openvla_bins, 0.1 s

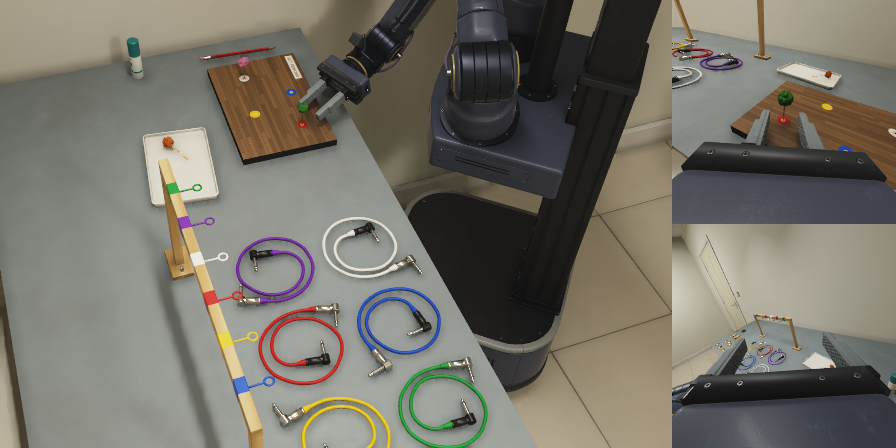R -32 -627 1652, -40 72 -56, -91 -21 36, 110. L -49 -242 1854, -69 67 -28, -71 -54 44, 40. Camera 2055, 4 -66 -75

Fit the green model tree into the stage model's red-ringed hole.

128 128 128 128 128 128 255 133 118 124 128 128 128 92
